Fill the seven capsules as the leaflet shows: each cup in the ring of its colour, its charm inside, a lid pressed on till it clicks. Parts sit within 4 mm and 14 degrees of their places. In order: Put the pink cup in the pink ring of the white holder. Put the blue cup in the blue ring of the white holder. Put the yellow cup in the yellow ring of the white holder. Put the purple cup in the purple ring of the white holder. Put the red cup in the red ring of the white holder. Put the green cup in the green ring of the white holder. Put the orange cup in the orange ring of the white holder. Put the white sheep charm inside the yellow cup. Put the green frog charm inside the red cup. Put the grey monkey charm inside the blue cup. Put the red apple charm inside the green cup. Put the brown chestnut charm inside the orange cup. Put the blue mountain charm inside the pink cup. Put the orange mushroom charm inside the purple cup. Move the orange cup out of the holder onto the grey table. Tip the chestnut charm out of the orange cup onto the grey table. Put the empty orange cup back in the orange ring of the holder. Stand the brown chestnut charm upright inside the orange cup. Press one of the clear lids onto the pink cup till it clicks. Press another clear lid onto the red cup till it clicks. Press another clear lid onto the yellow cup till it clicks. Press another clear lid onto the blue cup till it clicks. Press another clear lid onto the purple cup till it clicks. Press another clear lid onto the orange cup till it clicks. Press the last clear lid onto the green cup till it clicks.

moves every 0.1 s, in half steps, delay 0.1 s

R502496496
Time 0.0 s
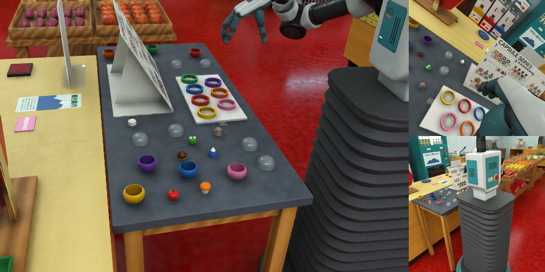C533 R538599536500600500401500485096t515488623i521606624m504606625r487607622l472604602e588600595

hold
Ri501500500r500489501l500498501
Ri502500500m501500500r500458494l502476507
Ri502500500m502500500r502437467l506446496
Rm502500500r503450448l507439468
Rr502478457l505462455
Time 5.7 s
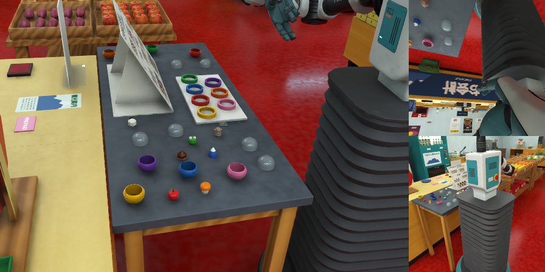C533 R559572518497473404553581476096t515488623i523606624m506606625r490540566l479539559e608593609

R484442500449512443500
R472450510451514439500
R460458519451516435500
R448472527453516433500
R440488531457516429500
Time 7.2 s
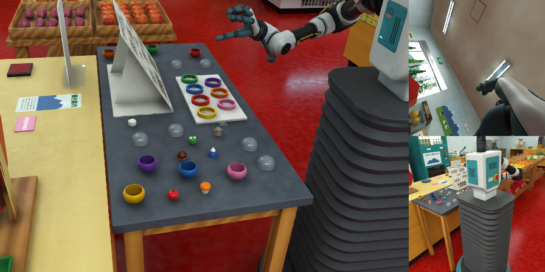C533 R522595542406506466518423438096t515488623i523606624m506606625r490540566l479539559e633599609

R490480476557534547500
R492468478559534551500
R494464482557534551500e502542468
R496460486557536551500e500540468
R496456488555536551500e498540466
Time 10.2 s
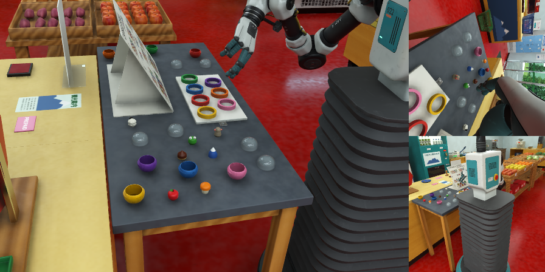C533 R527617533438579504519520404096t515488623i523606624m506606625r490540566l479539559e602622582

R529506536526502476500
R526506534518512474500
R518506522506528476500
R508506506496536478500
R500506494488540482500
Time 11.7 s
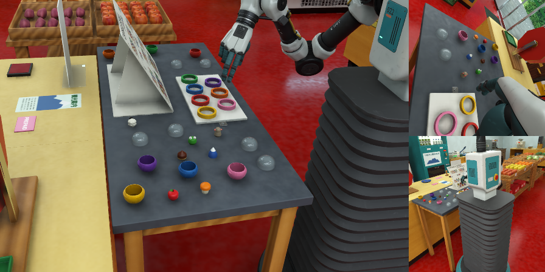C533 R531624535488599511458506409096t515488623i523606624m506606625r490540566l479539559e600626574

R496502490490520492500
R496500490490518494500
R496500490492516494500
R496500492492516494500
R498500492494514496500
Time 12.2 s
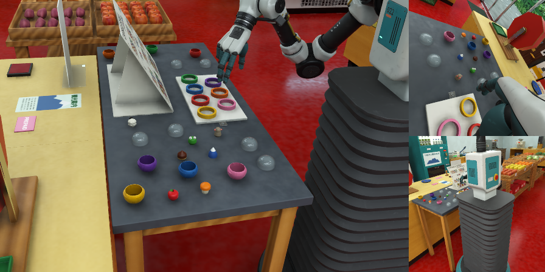C533 R530625533496600505446502416096t515488623i523606624m506606625r490540566l479539559e600627572

R498500494494512496500
R498498492496508496500
R498498494496508496500
R500498494496506498500
hold
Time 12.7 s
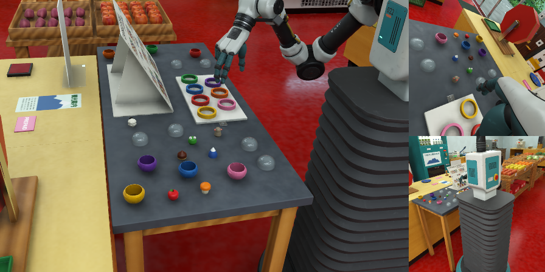C533 R530625532500600500438500422096t515488623i523606624m506606625r490540566l479539559e600628571

R500498498500502500500
R500498498500502500500
hold
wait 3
R502494496
R504494494
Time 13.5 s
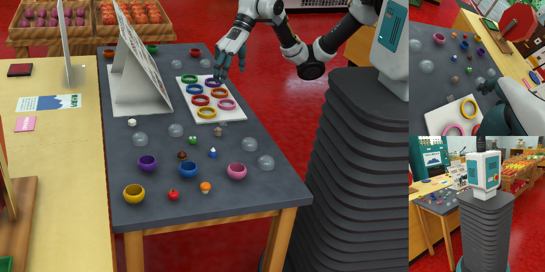C533 R529625532500600500437500422096t515488623i523606624m506606625r490540566l479539559e600628570

hold
hold
hold
R486504486500496500500t500508501i500489501m500492500
R470514472500492500500t500512501i500485501m500488500
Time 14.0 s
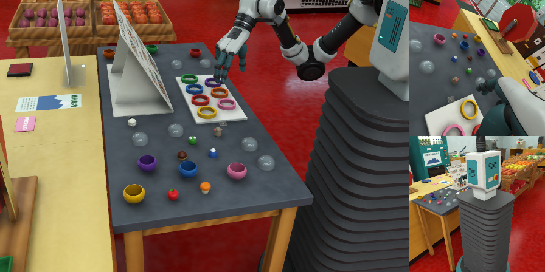C533 R530625531500600500437500422096t515488623i523605624m506606625r490540566l479539559e599629568

R451524453500486500500t500513501i501487500m500488500
R439530443502482500500t500511500i501496500m500488500
R433534437502478500500t500506500i500496500m500495500
R433536435502478500500t500504500m500496500
R433534437500480502500t500507500i500495500m500498500r500500499
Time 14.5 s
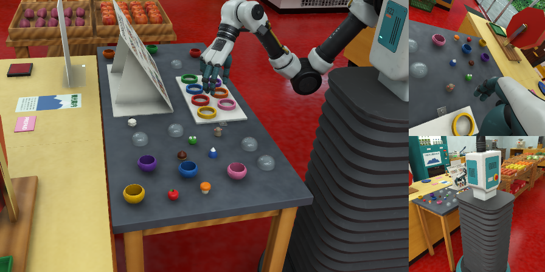C533 R515633519501600500449501414069t515505624i524589625m506589625r490540566l479539559e587629540

R433532439500480502500t500501500i500499500m500499500
R437532443500480502500m500499500
R443528447500482502500
R457522459500488502500i500501500
R470512472500492502500
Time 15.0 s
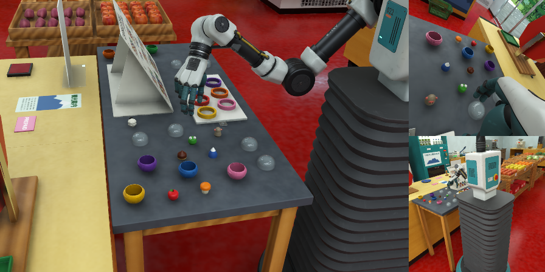C533 R499642504501600500465500406065t515507624i524587625m506588625r490540566l479539559e577621527

R486504488
hold
R500498498500500502500
hold
hold
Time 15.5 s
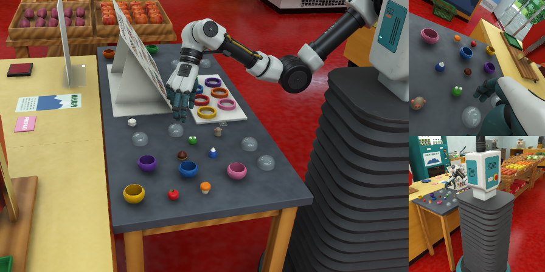C533 R496643502500600500467500405066t515507624i524587625m506588625r490540566l479539559e575620526

B497502504
B489507517
R506494498 B478514535
B467520551
B460525562
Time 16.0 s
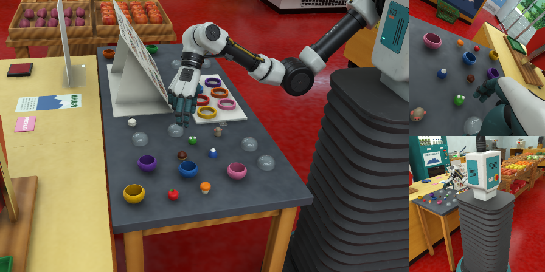C533 R502644489501600500474500403066t515507624i524587625m506587625r490540566l479539559e582620515

B457526565
B460524562
B466520552
B476515538
B488508520
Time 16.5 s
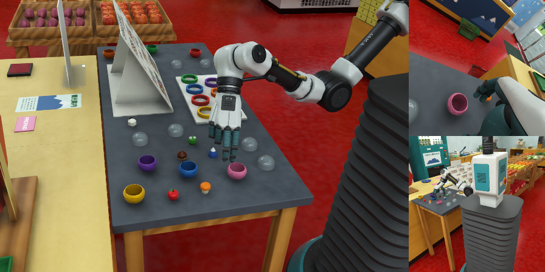C533 R530643451500600500495500400066t515507624i524587625m506587625r490540566l479539559e599620496

hold
hold
hold
hold
hold
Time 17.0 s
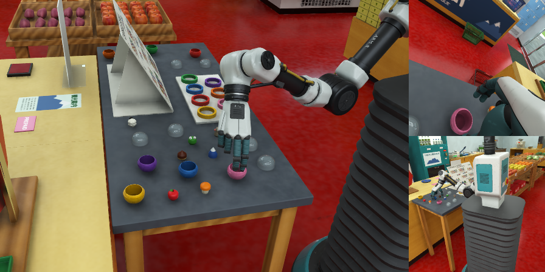C533 R531644448501600500497500400066t515507624i524587625m506587625r490540566l479539559e600620495

hold
hold
hold
hold
hold
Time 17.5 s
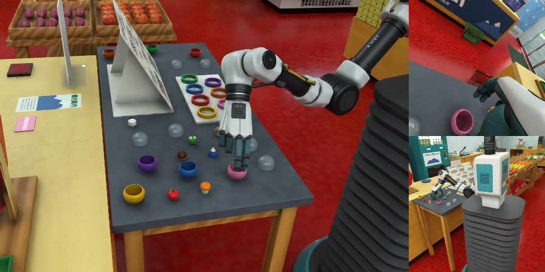C533 R531643448500600500497500400066t515507624i524587625m506587625r490540566l479539559e600620495

R502510502
R502524504
R502542504
R502548502
R502546500
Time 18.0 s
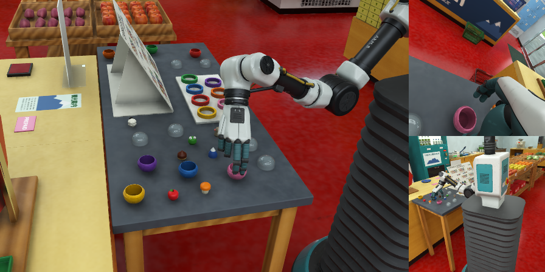C533 R531650449501600500497500400066t515507624i524587625m506587625r490540566l479539559e601622496

R502534498500500502500
R504524498
R504516500
R502508500
R502506500
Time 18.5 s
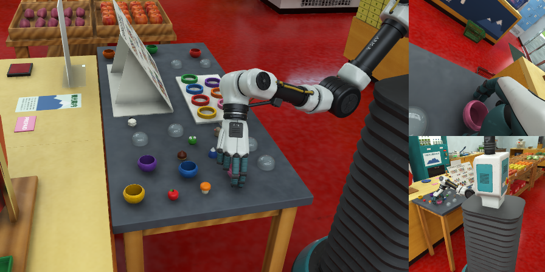C533 R531657449500600500497500400066t515507624i524587625m506587625r490540566l479539559e603623497

R502508500
hold
hold
R502490500
R502472500t500506500i500495500m500495500
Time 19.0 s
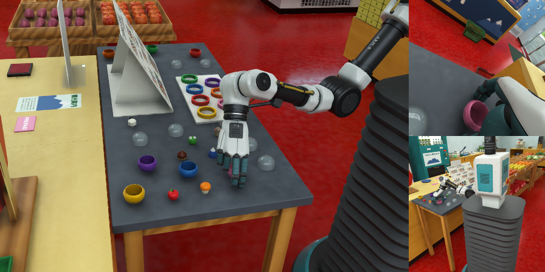C533 R531657449499600500497500400066t515506624i524587625m506587625r490540566l479539559e602623497

R502470500m500495500
Rt500505500i500495500m500495500
Rt500504500i500495500m500495500
Rt500504500i500495500m500495500
Rt500504500i500495500m500495500
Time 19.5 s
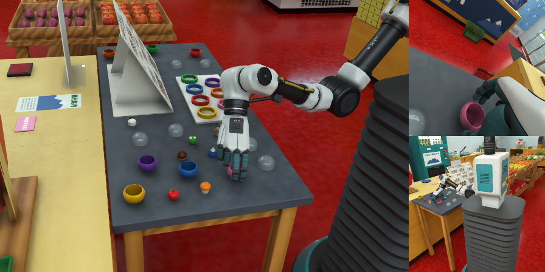C533 R531654449500600500497500400052t515513624i524580625m506580625r490540566l479539559e602622497

Rt500504500i500495500m500495500
Rt500504500i500495500m500495500
Rt500499500i500499500m500495500
Rt500505500i500498500m500499500
Rt500511499i499496499m500497499r500500498l500500498
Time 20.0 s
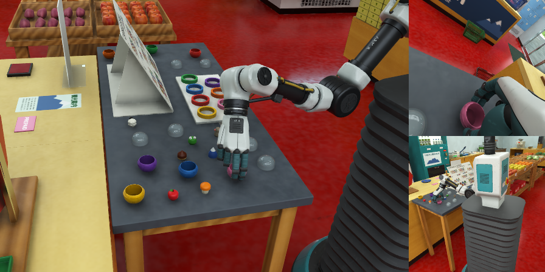C533 R531654449500600500497500400046t515514624i524575626m506574626r490540566l479539559e602622497

Rt501517498i499494499m500496498r500500497l501500497
Rt501515498m500494498r500500497
Rt501515497i499491499m500492498r500500497l501501498
Rr500500497l501500498
Rl500500498
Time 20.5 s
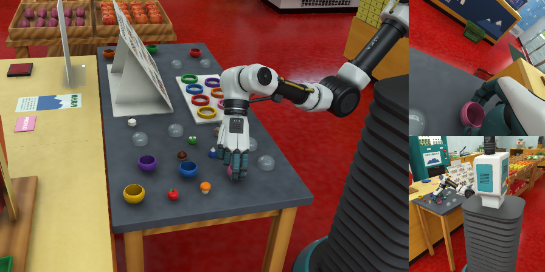C533 R531654449500600500497500400042t515518624i523574626m506574625r490540561l479540555e602622497

Rr500500497l500500498
hold
Rr500501497l500501498
hold
R502484500
R502462500r500501499l500501499
R500446520
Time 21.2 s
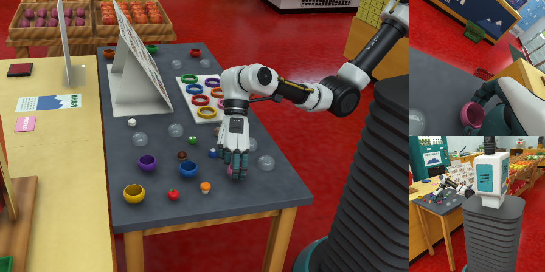C533 R531652449500600500497500400041t515518624i523574626m506574625r490541557l478541552e602622497

R499446554
R499460586r499501499l500500499
R501474604
R500486608
R498490610
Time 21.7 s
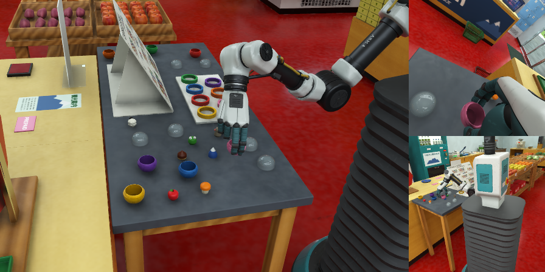C533 R530643467499600500497500400041t515518624i523574626m506574625r490542556l478542551e598624515

R499492606
R498494608
R500496608
R500496608
R500496608
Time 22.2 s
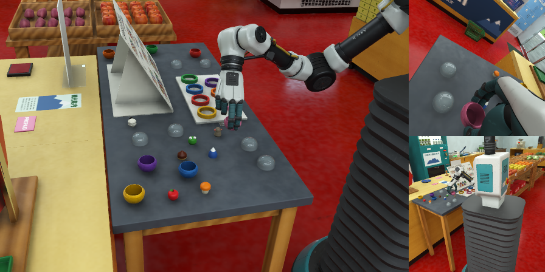C533 R530642492500600500497500400041t515518624i523574626m506574625r490542556l478542551e598621540

R498496608
R498496608
R498496608
R499496606
R499496600
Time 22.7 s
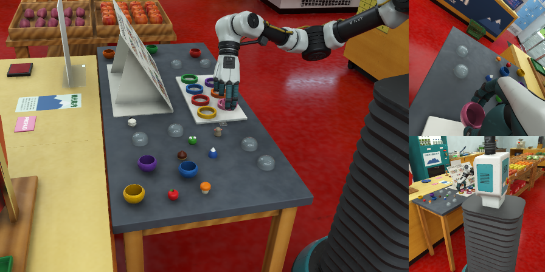C533 R529642520500600500497500400041t515518624i523574626m506574625r490542556l478542551e601607569

R501496584
R501496562
R501498536
R502498514
hold
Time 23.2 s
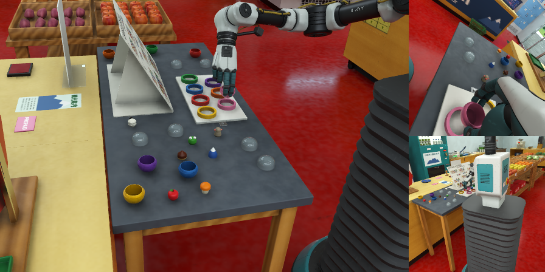C533 R528642540500600500497500400041t515518624i523574626m506574625r490542556l478542551e604594582

hold
R502512498
R504528500502500500500
R504534500
R504528498
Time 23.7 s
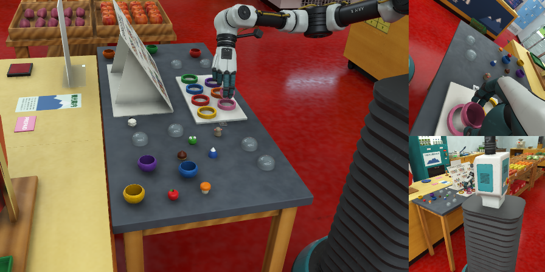C533 R529646540500600500497500400041t515518624i523574626m506574625r490542556l478542551e604597580

R504524498
R504518498
R502510498
R500502500t501511499i500494499m500495499r500501500
R502500500t500504500i500498500m500498500r500501500
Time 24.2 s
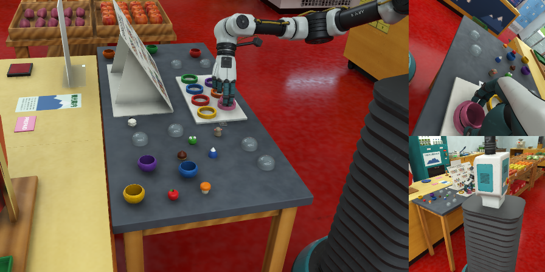C533 R529651540500600501497501400041t515518624i523574626m506574625r490542556l478542551e604600578

Rt500499500i500501500m500501500r500499500
Rt500497500i500504500m500503500r500499500
R502498498t500496500i500505500m500505500
Rt500494500i500508500m500508500r500499504l501499504
Rt500497500i500505500m500508500l500499503
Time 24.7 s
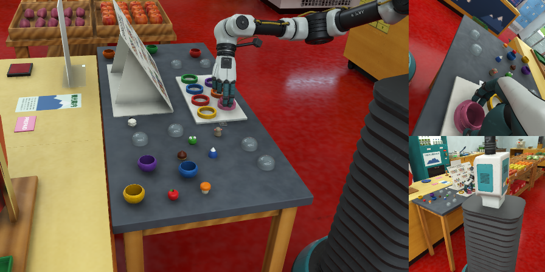C533 R529652540500600501497500400050t515513624i524578626m506577625r490542556l478542551e604600578

Rr500499507l501498505
R502484498500502500500m500501500l500499503
R502460496500508500500m500499500r500500504l500500503
R494448476500516500500t500497500i500503500m500501500l500500503
R485456440500524500500r500500502l501500502
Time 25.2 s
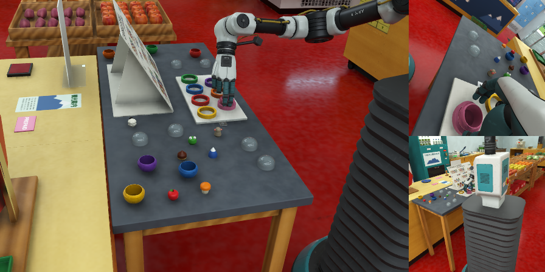C533 R528647540500600501493501400057t515511624i524583626m506583625r490540564l478540557e605597581

R473472408500528500500m500502500
R468486392500528500500l501500501
R466494388500528500500
R468498388500528500500
R468496390500528502500
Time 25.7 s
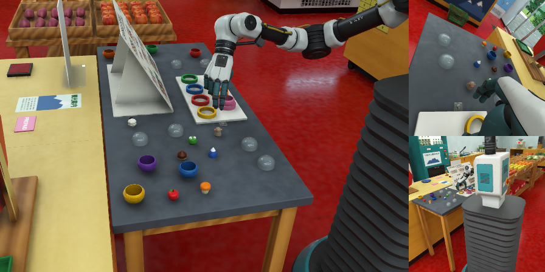C533 R521643516501600500470501405062t515508624i524585626m506585625r490540566l479540559e599614558

R470496392500528502500
R470496390500528502500
R470498392500526500500
R468498392502526500500
R468498392502526502500
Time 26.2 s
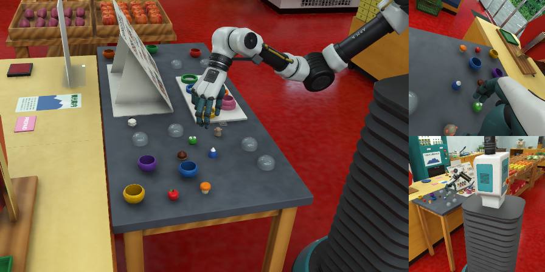C533 R512643488501600500448500415062t515508624i524585626m506585625r490540566l479540559e594621524

R470496390500528502500
R470496392500528502500
R469498394502526502500
R469498398502524502500
R475498412500522502500
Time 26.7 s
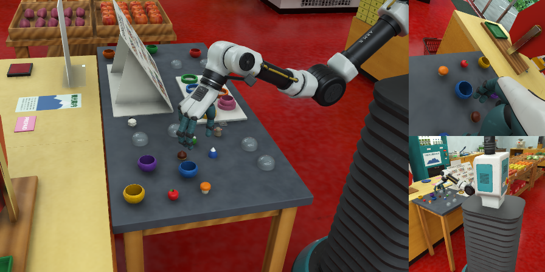C533 R504643460502600500429501430062t515508624i524585626m506585625r490540566l479540559e592614496

R483498436500518502500
R491500464
R496498486500504502500
R500498498
hold
